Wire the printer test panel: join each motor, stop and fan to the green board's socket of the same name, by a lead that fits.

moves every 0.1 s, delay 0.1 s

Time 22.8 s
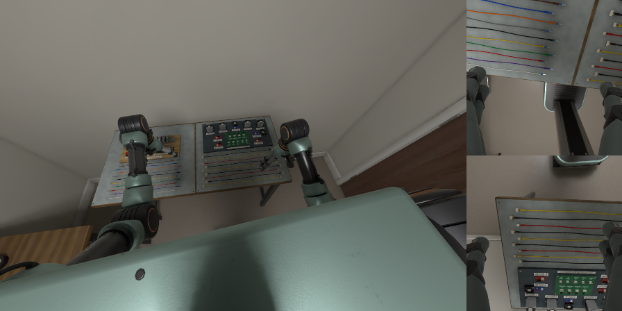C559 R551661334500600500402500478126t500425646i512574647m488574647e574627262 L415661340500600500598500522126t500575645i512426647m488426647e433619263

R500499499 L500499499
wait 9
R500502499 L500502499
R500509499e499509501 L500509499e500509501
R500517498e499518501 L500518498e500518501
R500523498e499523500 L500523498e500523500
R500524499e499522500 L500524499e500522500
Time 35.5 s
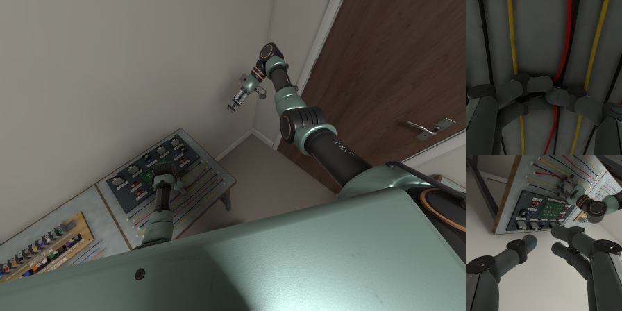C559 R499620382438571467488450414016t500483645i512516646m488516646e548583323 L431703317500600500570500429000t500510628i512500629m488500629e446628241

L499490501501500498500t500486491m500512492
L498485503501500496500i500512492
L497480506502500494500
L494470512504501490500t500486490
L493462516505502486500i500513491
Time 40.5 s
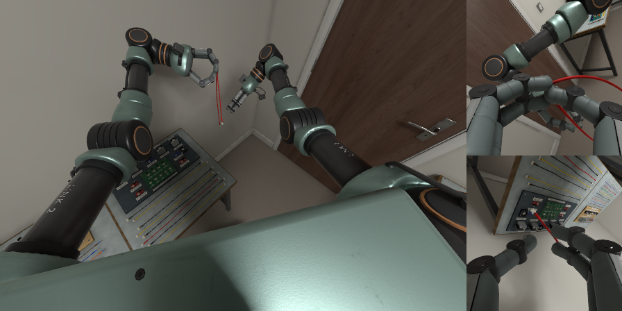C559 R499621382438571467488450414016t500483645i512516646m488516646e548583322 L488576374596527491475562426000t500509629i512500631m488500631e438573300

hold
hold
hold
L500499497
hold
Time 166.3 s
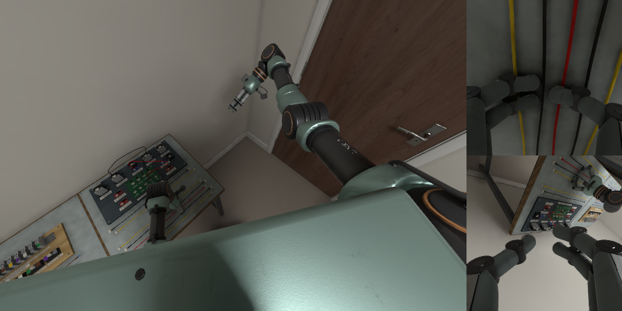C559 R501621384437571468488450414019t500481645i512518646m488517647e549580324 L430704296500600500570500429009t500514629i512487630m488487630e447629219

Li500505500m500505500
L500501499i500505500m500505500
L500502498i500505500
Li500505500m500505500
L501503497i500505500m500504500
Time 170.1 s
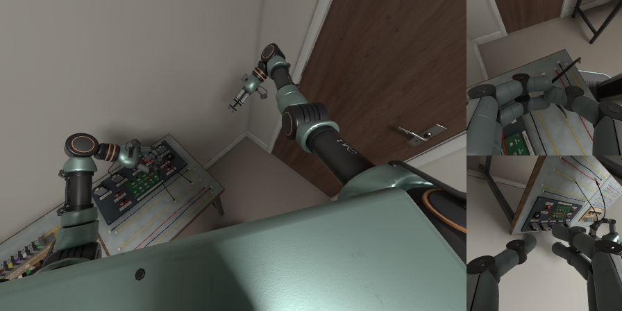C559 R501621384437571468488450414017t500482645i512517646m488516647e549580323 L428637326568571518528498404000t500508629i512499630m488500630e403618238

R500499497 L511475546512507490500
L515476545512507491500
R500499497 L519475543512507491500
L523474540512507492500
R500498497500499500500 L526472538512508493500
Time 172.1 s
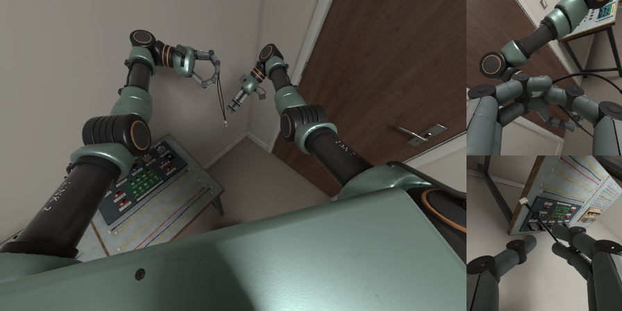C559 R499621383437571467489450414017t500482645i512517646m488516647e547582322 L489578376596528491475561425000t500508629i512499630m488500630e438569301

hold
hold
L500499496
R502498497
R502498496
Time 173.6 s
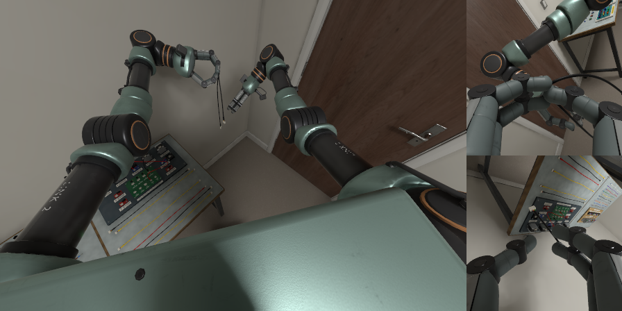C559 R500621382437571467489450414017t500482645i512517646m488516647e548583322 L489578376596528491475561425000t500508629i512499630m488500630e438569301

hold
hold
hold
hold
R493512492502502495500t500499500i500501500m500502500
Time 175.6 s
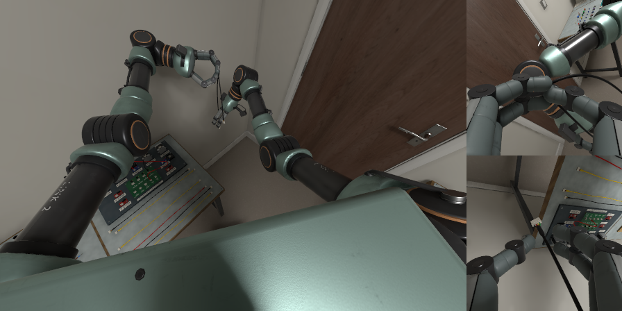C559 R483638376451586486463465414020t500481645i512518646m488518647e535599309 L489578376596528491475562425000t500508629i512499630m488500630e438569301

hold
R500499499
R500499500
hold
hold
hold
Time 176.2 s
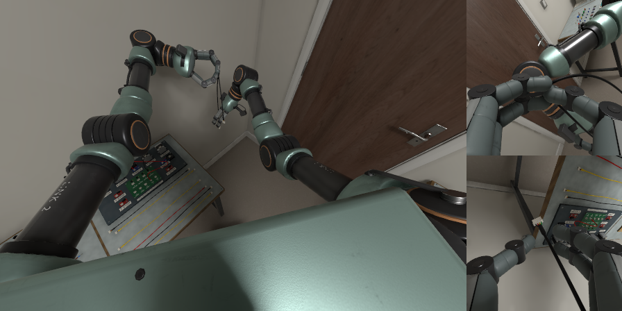C559 R483638377451586486463465414020t500481645i512518646m488518647e535598309 L489578376596528491475562425000t500508629i512499630m488500630e438569301

R501498497
Rt500504500i500496500m500495500
R501498497t500505500
R501498498i500496500m500495500
Rt500505500i500495500m500494500
Rt500505500m500494500
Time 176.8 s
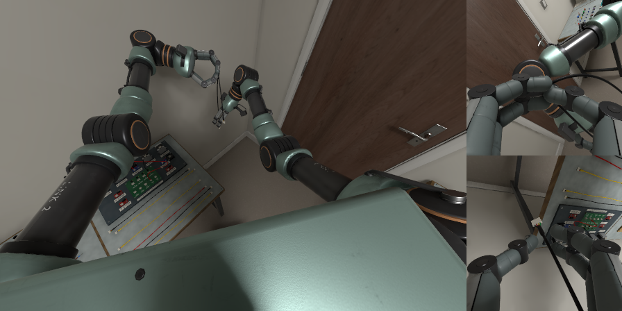C559 R484638376451586486463465414012t500485645i512514646m488514647e535599309 L489578376596528491475561425000t500508629i512499630m488500630e438569301

Rt500505500i500495500m500494500
Rt500505500i500495500m500494500
Rt500505500i500495500m500495500
Rt500504500i500495500
Rt500502499i500499499m500498499
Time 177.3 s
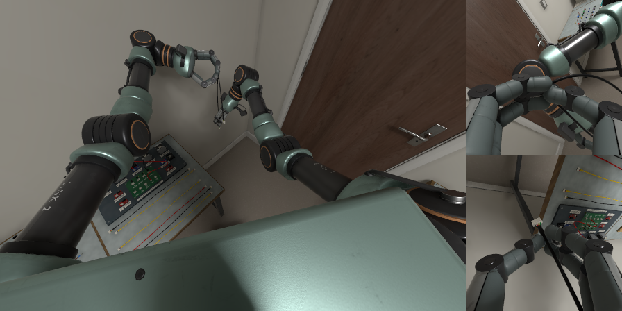C559 R484638376451586486463465414000t500492645i512508647m488506647e535599309 L489578376596528491475561425000t500508629i512499630m488500630e438569301

Rt500505498i500495498m500495498
Rt500506497i500495498m500495498
hold
hold
Rt500504498i500496498m500498499
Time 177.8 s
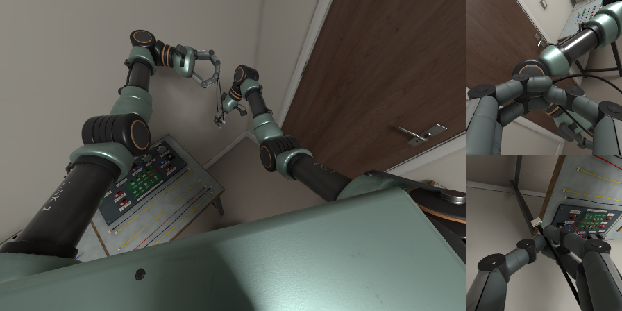C559 R484638377451586486463465414000t500493645i512507647m488503646e535599309 L489578376596528491475561425000t500508629i512499630m488500630e438569301

Rt500498499i500501499m500504500
Rt500492500i500506500m500510500
Rt500490500i500508500m500512500
Rt500491501i500508501m500510501
Rt500496501
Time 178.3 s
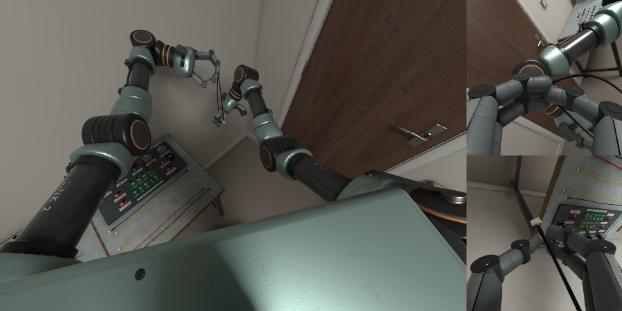C559 R484638377451586486463465414009t500486645i512512646m488511646e535599309 L489578376596528491475561425000t500508629i512499630m488500630e438569301

Ri500502500
hold
hold
hold
hold
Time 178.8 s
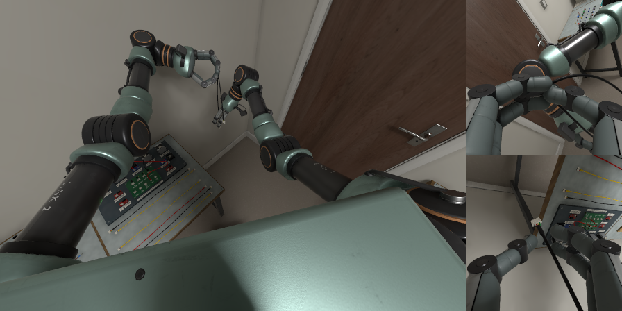C559 R484638377451586486463465414014t500484646i512515646m488515647e535599309 L489578376596528491475561425000t500508629i512499630m488500630e438569301

hold
hold
hold
hold
Rt500505500i500496500m500495500
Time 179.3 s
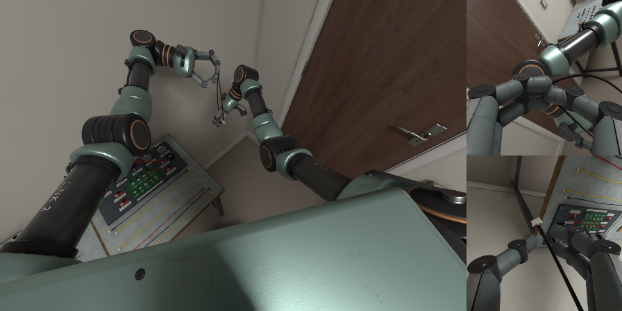C559 R484638377451586486463465414014t500484646i512515646m488515647e535599309 L489578376596528491475561425000t500508629i512499630m488500630e438569301

R500498499t500506500i500495500
Rt500506500m500494500
Rt500506500i500495500m500494500
Rt500506500i500495500m500494500
Ri500495500m500495500
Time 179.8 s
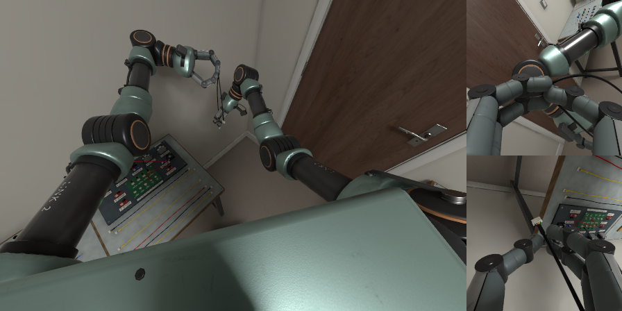C559 R484637377451586486463465414001t500491646i512510647m488509647e535599309 L489578376596528491475561425000t500508629i512499630m488500630e438569301

Rt500504500i500495500m500495500
Rt500506500i500494500m500494500
Rt500506499i500494499
Rt500504498i500496499m500497499
Rt500509496i500492497m500494497
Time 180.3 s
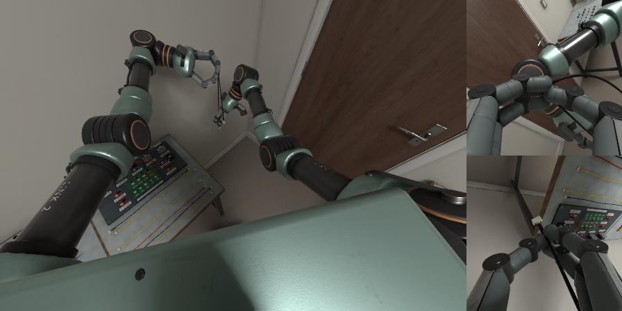C559 R484637377451586486463465414000t500494647i512507648m488503648e535599309 L489578376596528491475561425000t500508630i512499630m488500630e438569301

Rt500510495i500491496m500493496
Rt500510496m500493497
B500500501
Ri500492497 B501503507
B502509520
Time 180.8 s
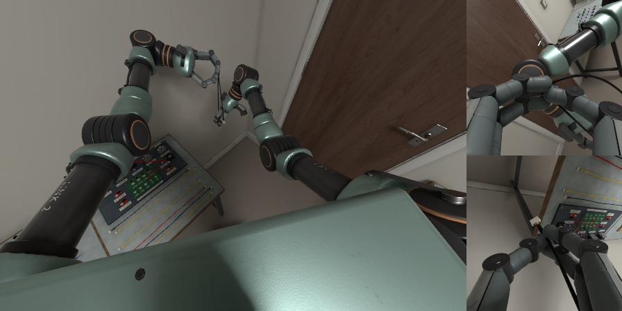C559 R484637377451586486463465414000t500495647i512507648m488502647e535599309 L489578376596528491475561425000t500508629i512499630m488500630e438569301

Rt500507497i500493497m500495498 B504517535
Rm500496498 B505524549
B506529560
Ri500494498 B506533569
B506535574
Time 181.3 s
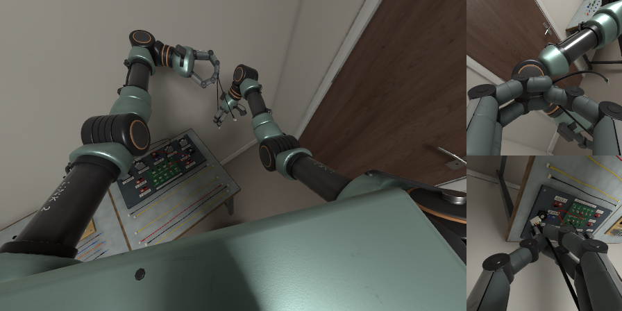C559 R483638376451586486464465414000t500495647i512507648m488503647e538599307 L488578376596528491475561425000t500508629i512499630m488500630e441569302

B506536576
B506536578
B506533572
B506531566
B505526556
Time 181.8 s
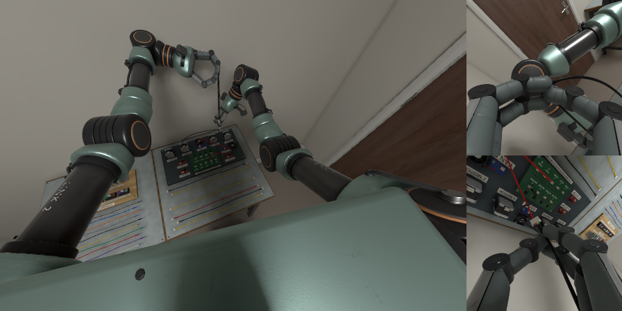C559 R484637376451586486463465414000t500495647i512507648m488503647e539599308 L489578376596528491475562425000t500508629i512499630m488500630e443569302

B504521545
B503513530
R505499498500500501500 B502507516
hold
hold
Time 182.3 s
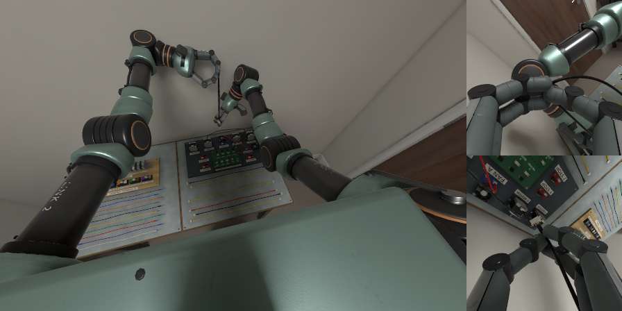C559 R484637377451586486463465414000t500495647i512507648m488503647e537599309 L490578376596527491476562425000t500508629i512499630m488500630e440569301

hold
hold
hold
R498499498
hold
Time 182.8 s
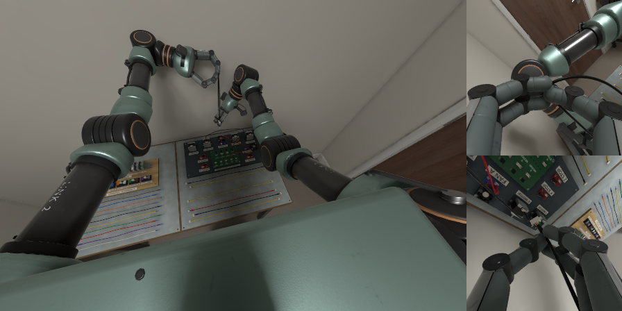C559 R484638377451586486464465414000t500495647i512507648m488503647e535599309 L489578376596528491475561425000t500508629i512499630m488500630e438569301

hold
hold
hold
hold
hold
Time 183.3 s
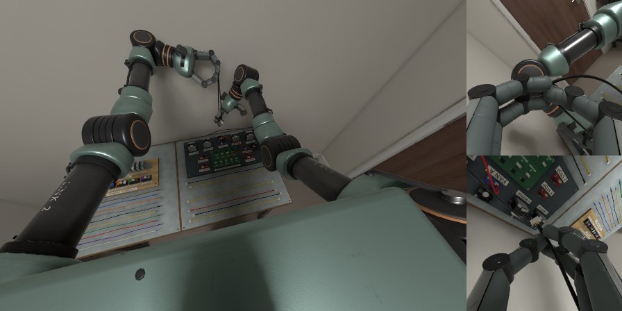C559 R484637377451586486464465414000t500495647i512507648m488503647e535599309 L489578376596528491475561425000t500508629i512499630m488500630e438569301

hold
hold
hold
hold
R510503503500508500500 L506505498500498501500
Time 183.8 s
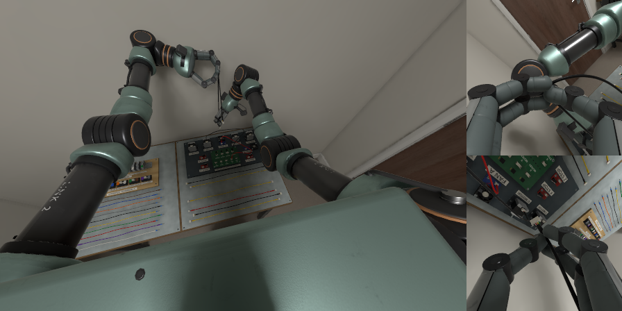C559 R484637377451586486464465414000t500495647i512507648m488503647e535599309 L489578376596528491475561425000t500508629i512499630m488500630e438569301

R520506508500516499500 L511511500500497501500
R527508509499519500500 L515514501500496501500
R528507509499520500500 L516513501500496501500
R528507508499520500500 L515513501500496501500
R527505507500519500500 L514513500500496501500
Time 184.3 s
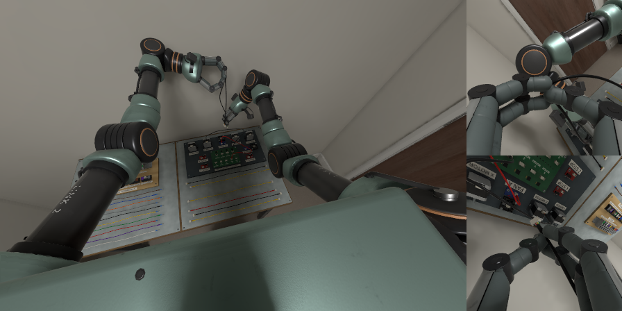C559 R495641381449586499441464428000t500495647i512507648m488503647e542604306 L495584378596529497479561424000t500508629i512499630m488500630e441574300

R527504505500519501500 L513512500500495501500
R528504504500520501500 L513513500500495501500
R529502503500520501500 L514512501500495500500
R528501502500519502500 L515512501500495500500
R528501501500519502500 L513514501500495500500
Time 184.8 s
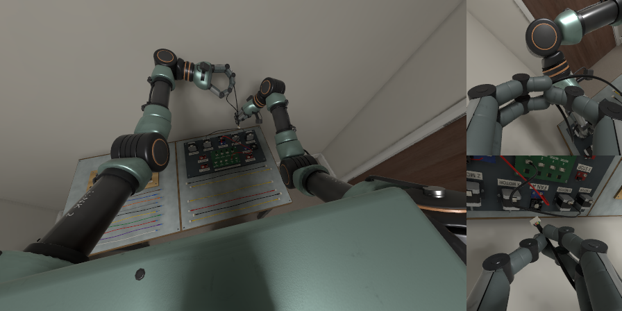C559 R509643385451585516420463453000t500495647i512507648m488503647e552612300 L502591380595530504484561422000t500508629i512499630m488500630e446580297

R527503500500519502500 L511516501500494500500
R524507499500520503500 L506523501500492499500
R520512499501519503500 L500532500501490499500
R513520500501516503500 L491542499501490499500
R507526500500513502500 L484548497500490500500
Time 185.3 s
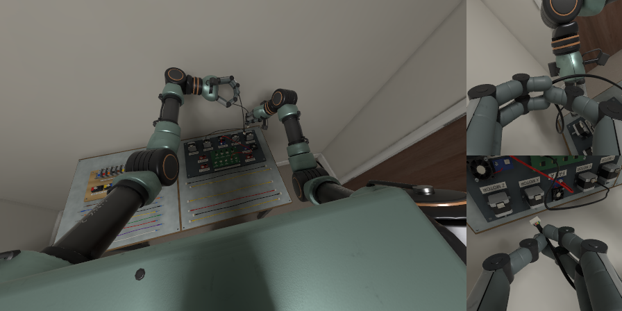C559 R521648386455583533411459482000t500495647i512507648m488503647e562618292 L506604381594530517495561421000t500508629i512499630m488500630e450590292

R502531500500510501500 L478550495500490500500
R499531499500508500500 L476551493500490501500
R499532497500507500500 L476551490500491501500
R498529497500507500500 L477548488500492502500
R496528498500507500500 L477545487499492502500
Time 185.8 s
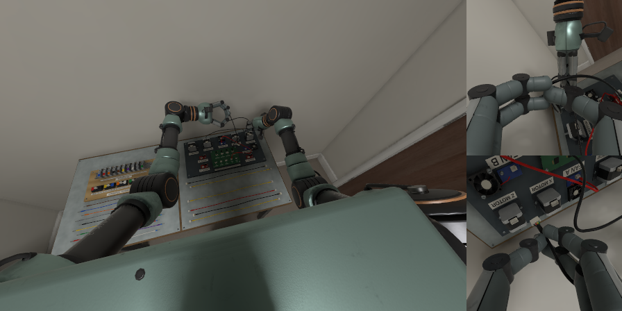C559 R523664387459582539410457496000t500495647i512507648m488503647e562621285 L495631379590531532508561421000t500508629i512499630m488500630e448604282

R493522501500505500500 L476538490499493502500
R485516505500503500500 L472528496500494502500
R478508509501502500500 L470518502500496502500
R472503511 L468511505500496501500
R471500511 L468506507500497500500
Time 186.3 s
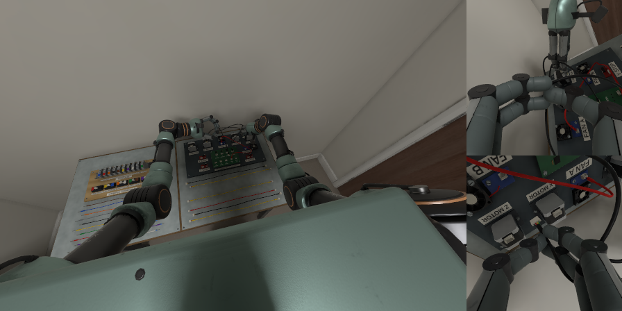C559 R516673390462582542410457503000t500495647i512507648m488503647e555621286 L481647378585534541514561422000t500508629i512499630m488500630e442611275

R472499510 L470505507500497500500
R477500508 L476502507
R487500504 L487501503
hold
hold
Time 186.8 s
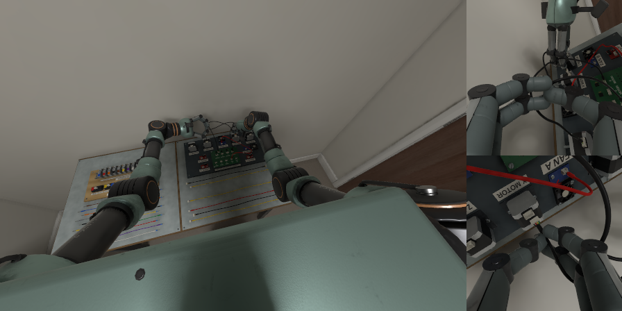C559 R505674394462582543410457503000t500495647i512507648m488503647e546617291 L469649381583534544517561422000t500508629i512499630m488500630e434606279

hold
hold
hold
L501499498
hold
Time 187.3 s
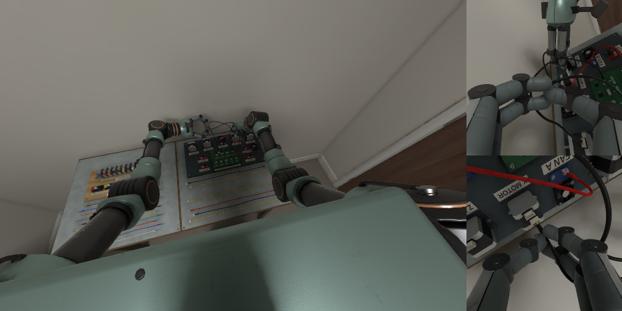C559 R505674394462582543410457503000t500495647i512507648m488503647e546617292 L469649381583534544517561422000t500508629i512499630m488500630e434606280

hold
L501498498
hold
hold
hold
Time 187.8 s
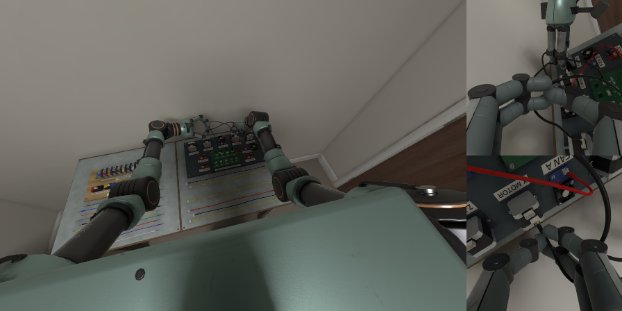C559 R505674394462582543410457503000t500495647i512506648m488503647e546617292 L470649381583534544517560422000t500508629i512499630m488500630e434607279

hold
hold
hold
R500500499501502499500
R500501499501505499500
R500503498502507499500
